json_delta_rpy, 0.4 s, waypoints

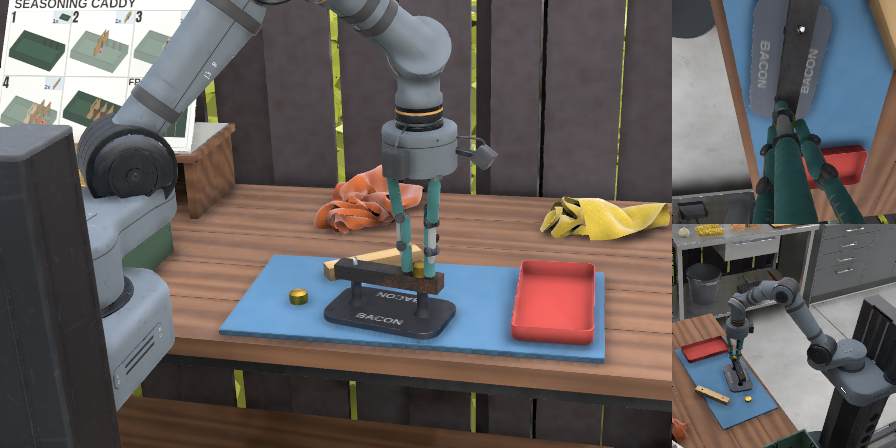R 444 -326 103, -1 0 -100, 76 65 -1, 25. Camera -795 -570 674, 89 26 -37, 26 -96 -5

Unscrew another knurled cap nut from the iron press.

{"arm": {"position": {"x": 0.3, "y": 0.3, "z": 0.5}, "rotation": {"roll": 0.3, "pitch": -0.5, "yaw": 43.1}, "grip": 0.16}}
